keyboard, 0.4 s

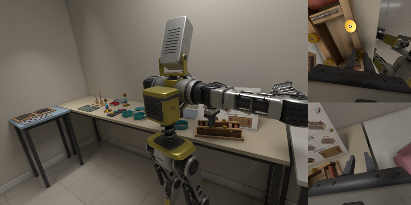R 650 374 812, 45 70 55, 78 0 -63, 29. L 329 500 946, 0 100 0, -75 0 -66, 22. Base. Camera 592, -3 31 95, 99 11 0

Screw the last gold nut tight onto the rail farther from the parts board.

L> q18 z11
